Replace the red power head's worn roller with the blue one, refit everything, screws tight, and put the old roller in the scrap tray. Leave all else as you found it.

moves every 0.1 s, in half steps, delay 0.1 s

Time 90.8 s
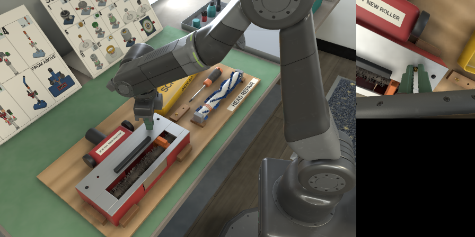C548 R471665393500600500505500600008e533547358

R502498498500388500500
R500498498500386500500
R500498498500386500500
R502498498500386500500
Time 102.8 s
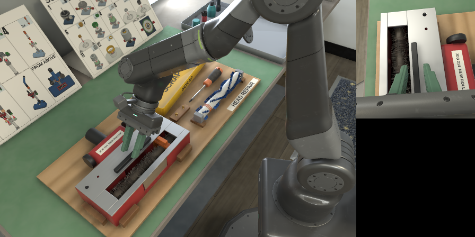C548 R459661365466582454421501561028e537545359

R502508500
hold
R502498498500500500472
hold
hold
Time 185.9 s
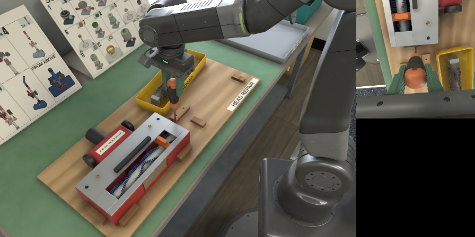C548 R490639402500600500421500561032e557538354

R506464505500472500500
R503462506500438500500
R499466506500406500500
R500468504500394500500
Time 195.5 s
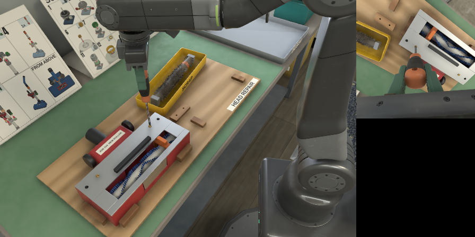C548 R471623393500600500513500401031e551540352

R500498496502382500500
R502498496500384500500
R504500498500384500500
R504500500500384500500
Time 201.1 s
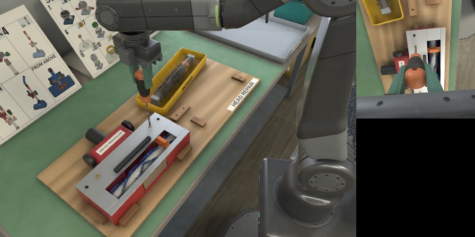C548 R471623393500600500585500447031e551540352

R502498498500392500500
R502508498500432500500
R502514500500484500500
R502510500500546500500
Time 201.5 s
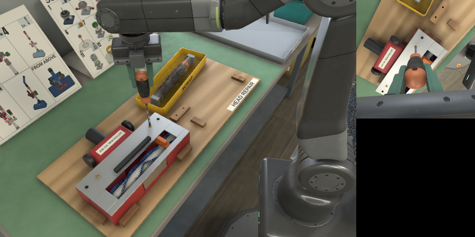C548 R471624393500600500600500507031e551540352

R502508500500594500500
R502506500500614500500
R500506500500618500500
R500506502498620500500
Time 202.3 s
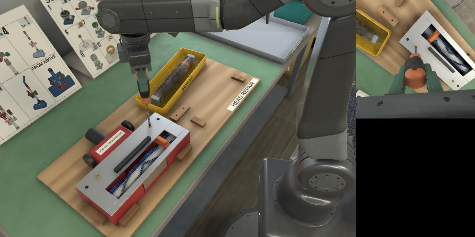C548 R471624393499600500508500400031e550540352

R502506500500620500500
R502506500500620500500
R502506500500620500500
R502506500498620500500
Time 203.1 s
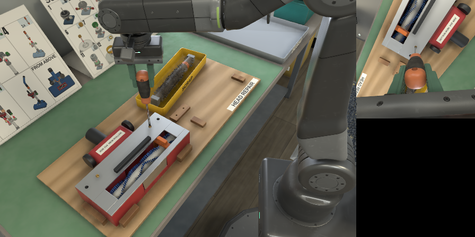C548 R472624393500600500401500513031e551540352

R502506498498622500500
R502506498500622500500
R502506498500620500500
R502506498500620498500
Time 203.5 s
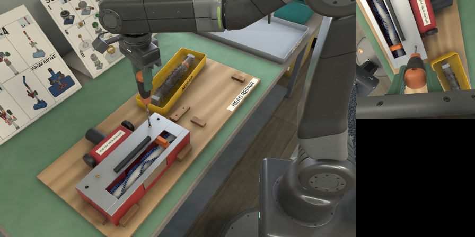C548 R472624393499600500448500585031e551540352

R500506498498612498500
R502506498500570500500
R502506498500526500500
hold
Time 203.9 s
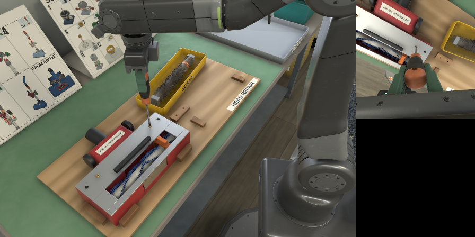C548 R472624393499600500509500600031e551540352

hold
R502498500500496498500
R502490500500482498500
R502490500500444498500
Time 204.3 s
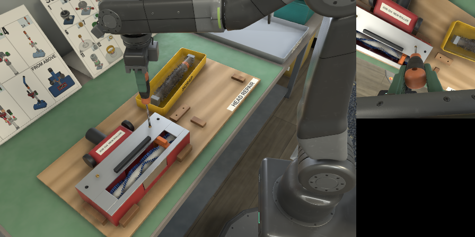C548 R472624393500600500506500600031e551540352

R502494500500406500500
R502498500500388500500
R502498500500384500500
R500498500500384500500
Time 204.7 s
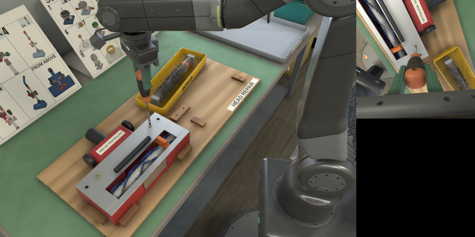C548 R472623393500600500440500580031e551540352

R500498500500384500500
R502500500500384500500
R502500500500384500500
R500498500500382500500
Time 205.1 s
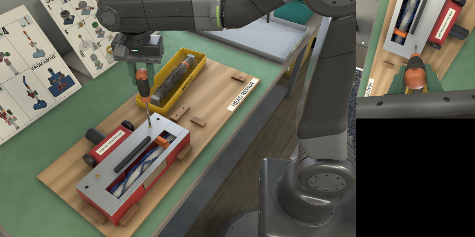C548 R472623393500600500400500506031e551540352

R500498500500382500500
R500498498500384500500
R500498498500384500500
R500500498500384500500
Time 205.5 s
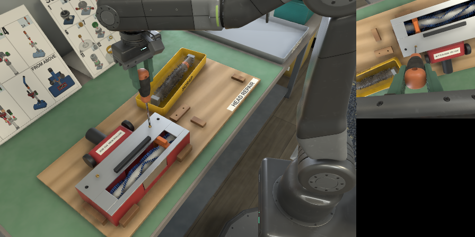C548 R471623393500600500441500420031e551540352

R502500498502384500500
R502498498502384500500
R502498498500382500500
R500500498500382500500
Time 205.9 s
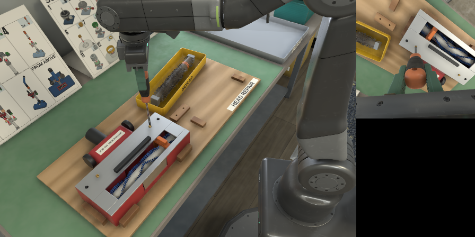C548 R471623393500600500524500403031e551540352

R500500498500384500500
R502498498500384500500
R502498498500384500500
R502498498502384500500
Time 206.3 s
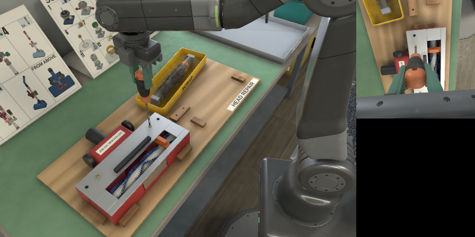C548 R471623393500600500585500447031e551540352

R502500498502392500500
R504506498500432500500
R504514498500482500500
R502510500500542502500
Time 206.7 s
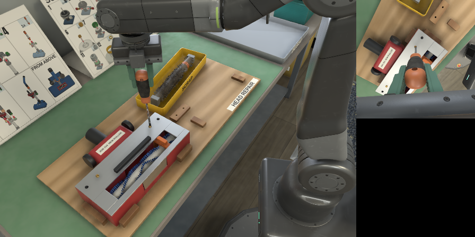C548 R471624393500600500600500507031e551540352

R502508500498590500500
R500506500498610500500
R500506500500614498500
R500506500500614498500
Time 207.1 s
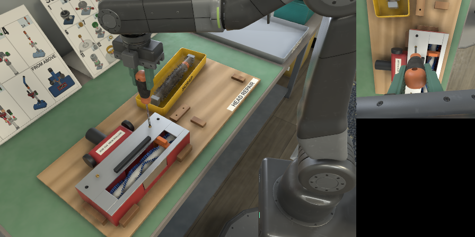C548 R471624393499600500584501446031e551540352

R500506500498614500500
R502506500500614500500
R502506500500614500500
R502506500500616500500
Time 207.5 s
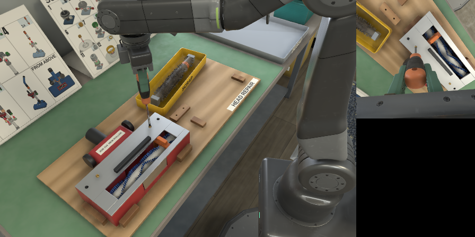C548 R471624393500600501506501400031e550540352

R502506502498616500500
R502506502498616500500
R502506500500610500500
R502506498500572500500
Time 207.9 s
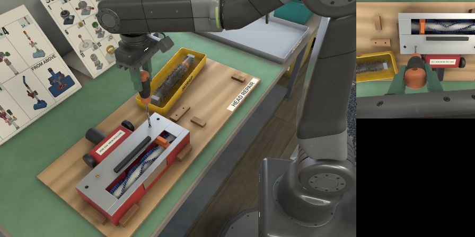C548 R471624393500600500438500421031e550540353

R502506500500530500500
hold
hold
R500484498500492500500
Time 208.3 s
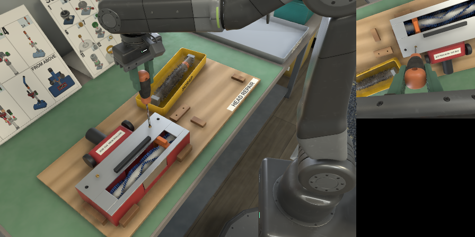C548 R471624393500600500424500434031e551540352

R495466491500472500500
R486468478500438500500
R476484465502410500500
R470494458502398500500
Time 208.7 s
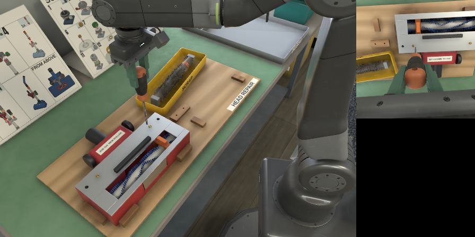C548 R469619391500600500450500413031e551540352

R468494458500394500500
R470494458500394500500
R470494458500394500500
R470494458500394500500
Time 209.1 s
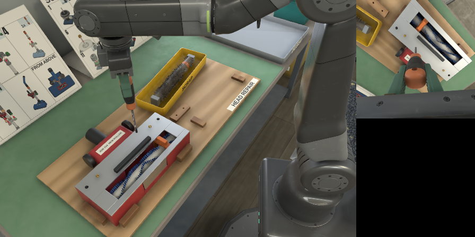C548 R462618381500600500527500404031e548540350

R470494458500394500500
R470494458500394500500
R472494459500394500500
R472494459500394500500
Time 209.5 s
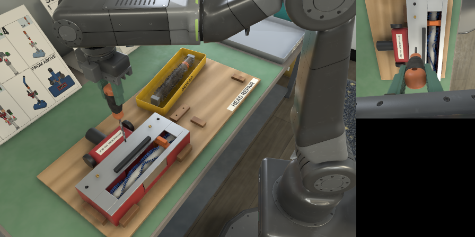C548 R455617372500600500588500453031e543542348

R472494459500394500500
R472494459500394502500
R472492459500394502500
R474494461500394500500
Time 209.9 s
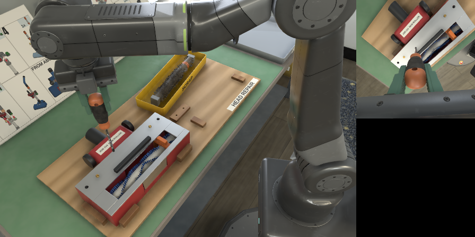C548 R449616363500600500595500530031e539543345

R472494461500394500500
R472494461500396500500
R474494463500400500500
R481494472500422500500
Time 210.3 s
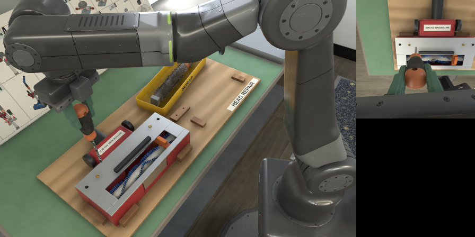C548 R442615355500600500545499589031e534545342

R490496481498446500500
R497498492498472502500
R500498498
hold
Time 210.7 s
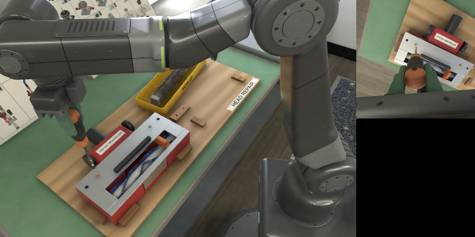C548 R439615351500600500513500599031e531547341

R502498500500500500500
R502502500
R502518500
R502532500
R502534500
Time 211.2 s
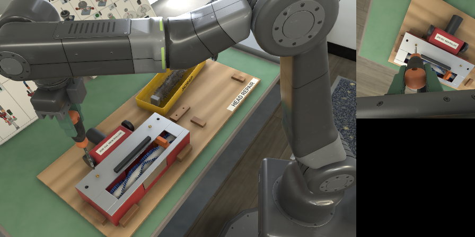C548 R439617351500600500512500599031e531547341

R502528500
R502524500
R502518500500508500500
R502510500500546500500
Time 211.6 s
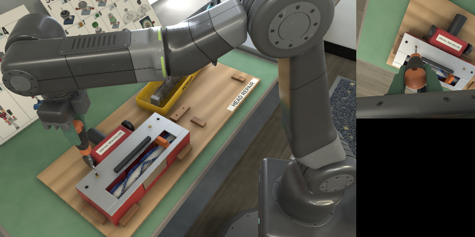C548 R439623351500600500513500599031e530547341

R500508500500588500500
R500508500500608500500
R500508500500612500500
R500508500500614500500
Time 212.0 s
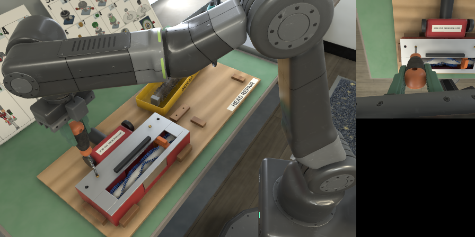C548 R439624351500600500562500578031e530547341

R500508500500614500500
R500508500500614500500
R500508500500612500500
R500508500500612500500
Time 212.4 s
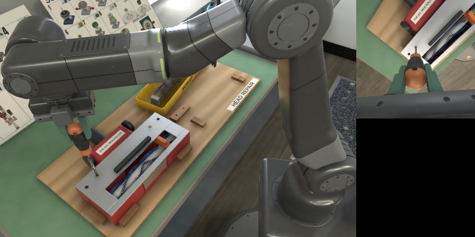C548 R439624351500600500600500506031e529548341

R500508502498614500500
R502508502498614500500
R502508502500614500500
R502508500500614500500
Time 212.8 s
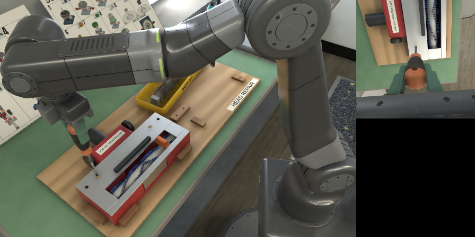C548 R439624351500600500571500429031e529548341

R502508500500612500500
R502508502500612500500
R502508502500614500500
R502508502500614500500
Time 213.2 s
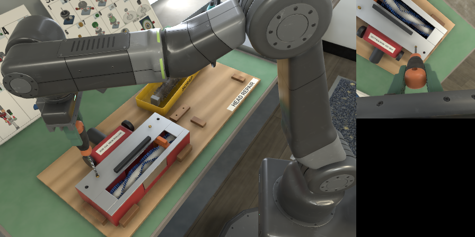C548 R439624351500600500495500400031e529548341

R502508500500612500500
R502508500500612500500
R502508500500614500500
R502508500500614500500
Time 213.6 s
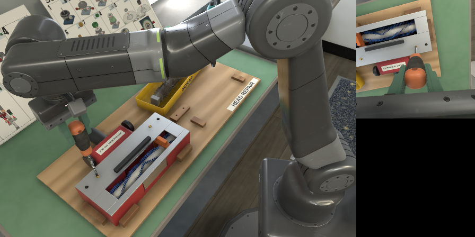C548 R439624351500600500422500437031e529548341

R504508500500614500500
R504508500500614500500
R502508500500612500500
R502508500500612500500
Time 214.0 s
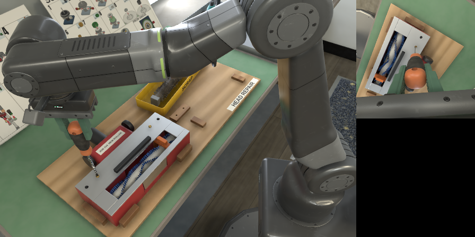C548 R439624351500600500402500517031e530547341

R502508500500614500500
R502508498500614500500
R502508498500606500500
R502508500500566500500
